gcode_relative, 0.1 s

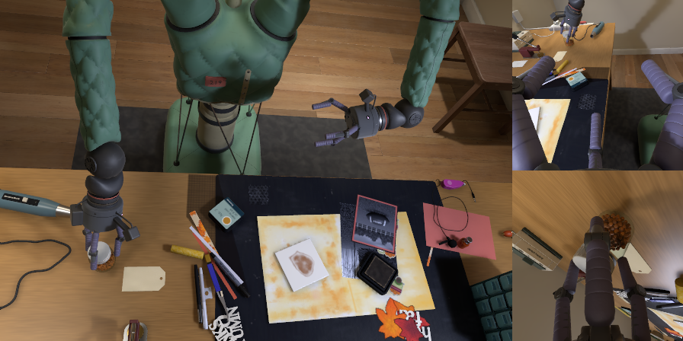R 740 -317 70, 55 -10 -83, -81 16 -56, 61. L 471 189 224, 16 -98 -15, -91 -21 35, 102. Camera 1033 -135 1018, -48 18 -86, 6 98 17

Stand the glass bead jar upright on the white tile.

T1 G91 G1 X0.6 Y14.2 Z12.2 A0.0 B-0.1 C1.3 S55.6
